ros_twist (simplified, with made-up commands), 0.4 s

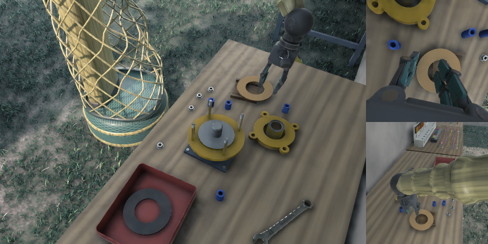R 792 -453 74, -17 -19 -97, -93 35 9, 45. Camera 627 -1288 815, -12 63 -77, 98 18 0

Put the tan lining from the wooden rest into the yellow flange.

twist: {linear: {x: 0.004, y: 0.002, z: -0.039}, angular: {x: 0.00, y: 0.00, z: 0.00}}
gripper: {position: 0.045}
